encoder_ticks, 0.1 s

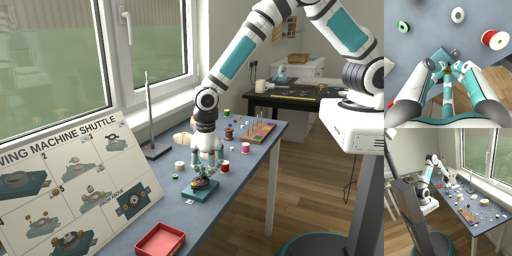R joints -20 38 104 0 38 -136, 556 178 52, -1 0 -100, -91 42 1, 11, tips 0 -14 146, 14 3 145, 10 9 145, -9 10 145, -14 -5 143. Torso joints 637. Base. Camera 432 965 506, 20 -92 -35, -98 -20 -3
1826,2480,3233,2052,2482,499,11,0,-14,146,14,3,145,10,9,145,-9,10,145,-14,-5,143,637,0,0,2048

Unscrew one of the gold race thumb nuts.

1825,2483,3229,2051,2484,438,0,0,-1,139,-4,0,137,-1,-1,137,5,7,140,-6,-4,139,637,0,0,2048
